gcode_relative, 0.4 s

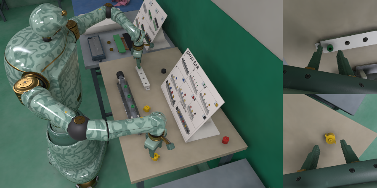R 630 -308 75, 0 0 -100, -46 -89 0, 52. L 461 326 64, 0 0 -100, -1 -100 0, 36. Base. Camera 668 -858 1023, -12 68 -72, 99 14 -3

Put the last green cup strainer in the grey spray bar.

T2 G91 G1 X-0.2 Y-0.3 Z-14.9
